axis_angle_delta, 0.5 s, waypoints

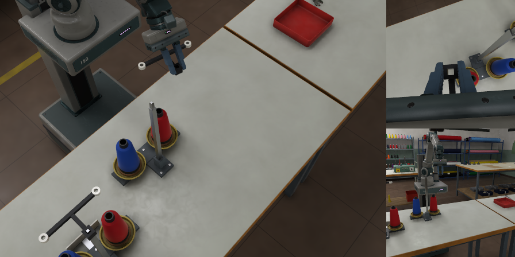R 601 -18 378, 54 -13 -83, -25 -97 -1, 21. Base. Camera 1122 -523 1264, -35 38 -86, 73 68 0

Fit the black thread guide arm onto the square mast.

position: 0.6 -9.9 2.5; rotation: -0.04 -0.01 1.00 11.8; gripper: 0.0
base: 0.0 0.0 0.0
